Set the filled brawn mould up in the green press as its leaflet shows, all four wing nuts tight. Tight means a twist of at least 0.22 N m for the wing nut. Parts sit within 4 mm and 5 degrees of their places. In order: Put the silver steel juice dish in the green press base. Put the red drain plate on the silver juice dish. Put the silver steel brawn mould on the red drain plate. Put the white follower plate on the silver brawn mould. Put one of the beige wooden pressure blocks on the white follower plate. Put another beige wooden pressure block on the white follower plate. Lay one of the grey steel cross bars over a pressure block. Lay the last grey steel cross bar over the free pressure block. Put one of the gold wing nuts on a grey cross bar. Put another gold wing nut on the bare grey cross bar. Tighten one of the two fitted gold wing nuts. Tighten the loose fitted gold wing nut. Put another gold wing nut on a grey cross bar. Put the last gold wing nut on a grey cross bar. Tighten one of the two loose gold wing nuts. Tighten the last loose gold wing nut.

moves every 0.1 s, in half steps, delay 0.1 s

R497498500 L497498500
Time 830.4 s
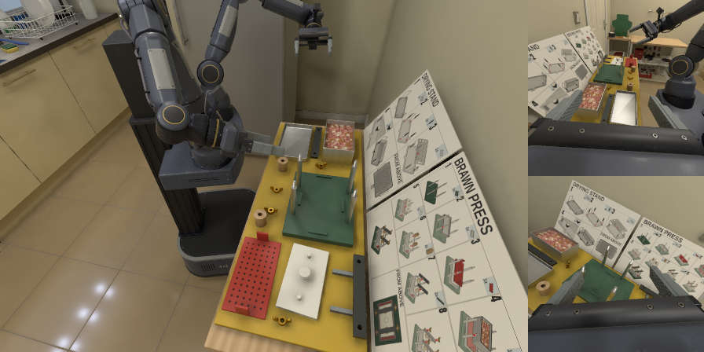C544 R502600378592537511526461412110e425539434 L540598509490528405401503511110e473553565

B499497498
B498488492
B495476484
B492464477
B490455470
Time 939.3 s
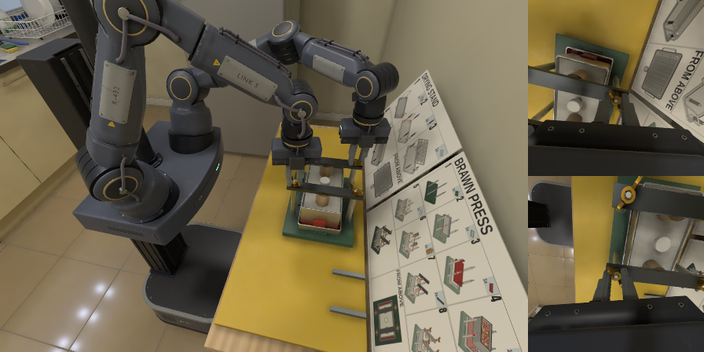C544 R513627372500600500600500499016e449524369 L557628390500600501600500495016e512568455

hold
hold
hold
L498498500
R496496499 L498494500
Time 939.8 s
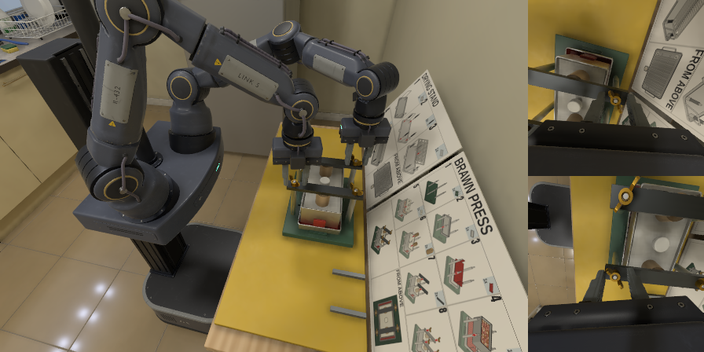C544 R514627372500600500600500498036e449524369 L557628390500600500600500493036e512568455

R493480497 L497480505
R490462492500502500540 L491466512500500500540
R472452478500500500540 L481456533500500500540e491478533
R455450463500500500540 L473452553500500500540e486474557
R440448452500500500540 L467450569500500500540
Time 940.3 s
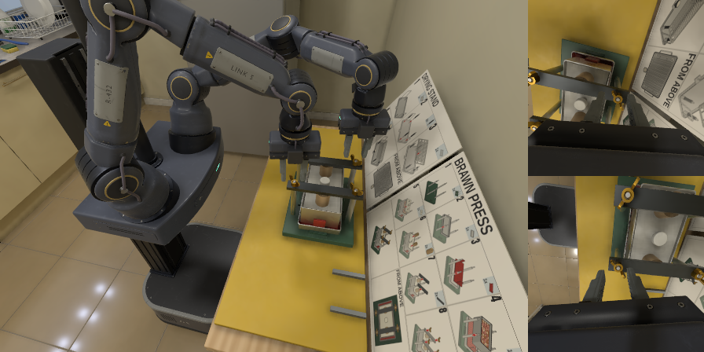C544 R511620370500600500600500498037e443521366 L555621394500600500600500493036e511565459

R434450445500500500528 L464448576500500500535
R431452442 L463448578
R438458447 L465456570
R451468458 L472466556
R465480471 L480476537
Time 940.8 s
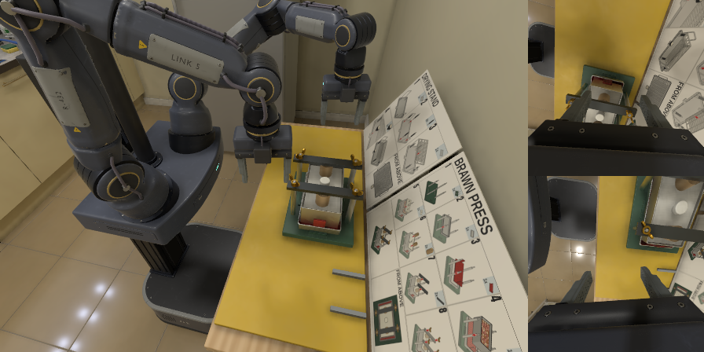C544 R494607356501600501600500497080e423515351 L546608414500600499600500493080e502554478

R482490486 L490486519
R493496496
hold
hold
hold
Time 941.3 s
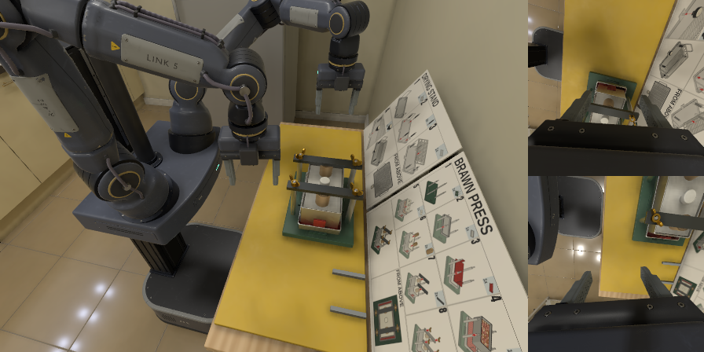C544 R490605352500600500600500497080e418515346 L544605419500600500600500493080e499551483

hold
hold
hold
hold
hold
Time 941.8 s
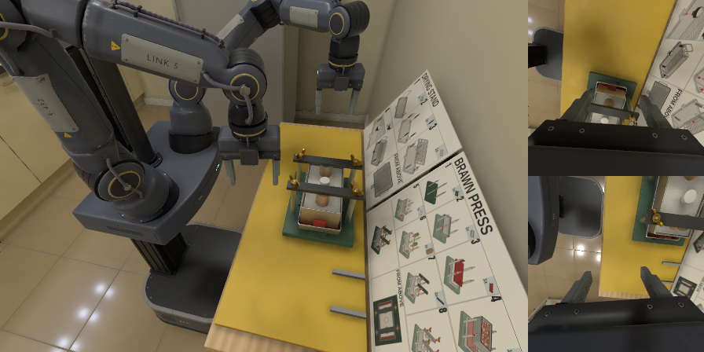C544 R490605352500600500600500497080e418515346 L544605419500600500600500493080e499551482

hold
hold
hold
hold
hold
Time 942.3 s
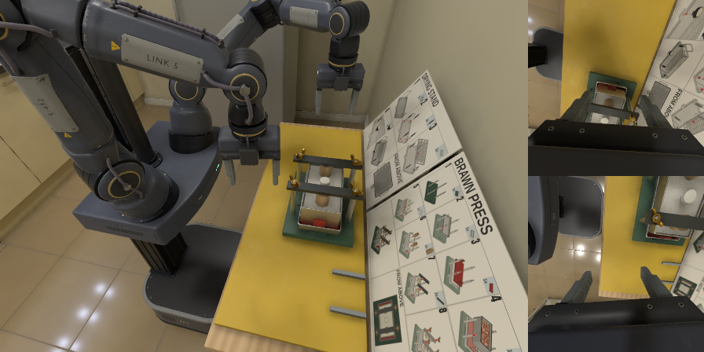C544 R490605352500600500600500497080e418515346 L544605419500600500600500493080e499551482

done
